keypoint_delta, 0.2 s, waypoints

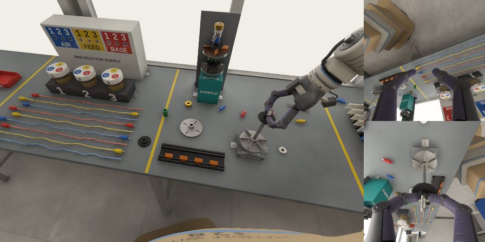R 240 390 317, -41 91 7, -17 0 -99, 15, tips 0 -17 129, 0 14 130. L -377 297 159, 13 97 22, -86 0 52, 33, tips 0 25 146, 0 -25 147. Base. Head -14 52. Camera 567, 0 79 61, 100 0 0

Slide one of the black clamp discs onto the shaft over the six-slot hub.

R501542500497501486502501515t500509495i500485491 L500500500496500502504500498t500500500i500500500 B500500500 E500499
